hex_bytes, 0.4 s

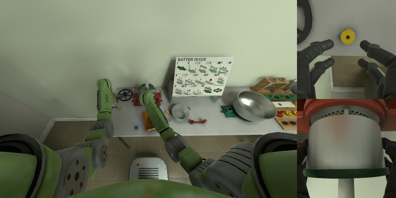R -14 657 541, -1 64 77, -100 1 -2, 112, tips 19 -66 149, 18 62 148, -18 68 146, -18 -71 145. L -299 747 467, 0 100 0, 2 0 -100, 43, tips 19 30 147, 18 -29 147, -18 -30 147, -18 30 147. Base. Head 0 55. Camera 809, 0 82 58, 100 0 0

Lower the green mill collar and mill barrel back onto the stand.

86480583F7F18058153B3800800800800800800800800800800800800800800800800800800A8E800800800800800800800800800800800800800800800800800
